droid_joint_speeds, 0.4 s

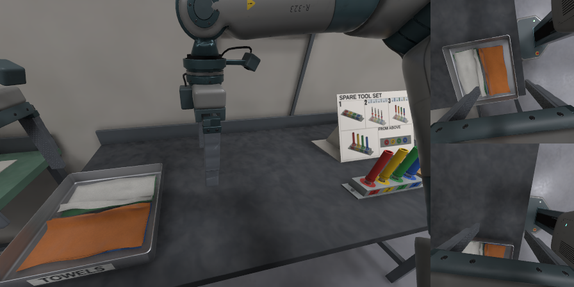R joints 135 25 -99 113 -49 85 -5, 430 -57 230, 0 0 -100, -100 3 1, 128. L joints 141 53 -107 122 -52 96 154, 415 273 226, 0 0 -100, -100 3 0, 128. Torso joints 552. Base. Head -11 32. Camera 142 -17 449, 83 -17 -53, -20 -98 0

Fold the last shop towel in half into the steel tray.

done
